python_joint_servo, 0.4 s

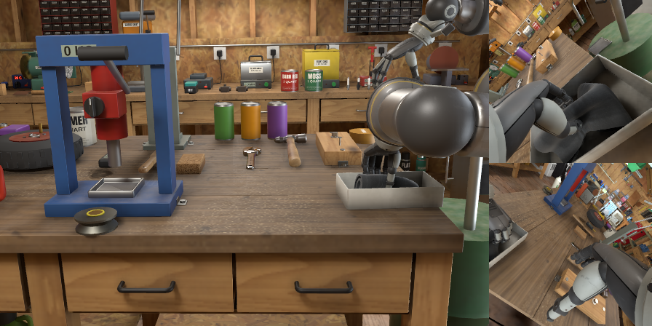R joints 89 137 -26 138 122 -59 21, 435 -347 225, 0 0 -100, 100 0 0, 81, tips 13 -10 103, 18 89 104, 3 90 105, -11 90 102, -24 88 86. L joints 133 17 -96 120 82 -48 21, 500 -138 35, 0 0 -100, -6 100 0, 21, tips 13 -24 104, 18 -56 105, 3 -59 105, -11 -53 102, -23 -55 92. Torso joints 116. Camera 755 914 368, 5 -96 -26, -100 -4 -2
right.servo_j([1.559, 2.383, -0.445, 2.417, 2.133, -1.025, 0.368])
right.gripper.move(0.081)
right.move_thumb(0.013, -0.010, 0.103)
right.move_index(0.018, 0.089, 0.104)
right.move_middle(0.003, 0.090, 0.105)
right.move_ring(-0.011, 0.090, 0.102)
right.move_little(-0.024, 0.088, 0.086)
left.servo_j([2.313, 0.298, -1.680, 2.091, 1.435, -0.830, 0.368])
left.gripper.move(0.021)
left.move_thumb(0.013, -0.024, 0.104)
left.move_index(0.018, -0.056, 0.105)
left.move_middle(0.003, -0.059, 0.105)
left.move_ring(-0.011, -0.053, 0.102)
left.move_little(-0.023, -0.055, 0.092)
torso.move(0.116)

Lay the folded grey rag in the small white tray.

right.servo_j([1.561, 2.384, -0.444, 2.416, 2.134, -1.026, 0.368])
left.servo_j([2.414, 0.327, -1.564, 2.015, 1.678, -0.914, 0.225])
left.gripper.move(0.023)
left.move_thumb(0.013, -0.021, 0.104)
left.move_index(0.018, -0.057, 0.105)
left.move_middle(0.003, -0.058, 0.105)
left.move_ring(-0.011, -0.057, 0.102)
left.move_little(-0.023, -0.058, 0.091)
